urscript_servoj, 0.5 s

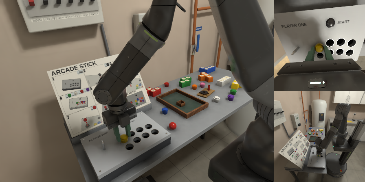R joints -48 42 96 0 43 48, 414 294 882, 0 0 -100, 0 -100 0, 32. Torso joints 468. Base. Camera -24 470 1305, 77 -45 -46, -54 -84 -9
servoj([-0.8341, 0.7285, 1.6724, -0.0010, 0.7420, 0.8332])
rq_move(181)
set_torso([0.468])
set_base([0.000, 0.000, 0.0000])

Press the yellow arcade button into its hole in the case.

servoj([-0.8354, 0.7625, 1.6776, -0.0011, 0.7025, 0.8348])
rq_move(254)
set_base([0.000, 0.000, -0.0001])
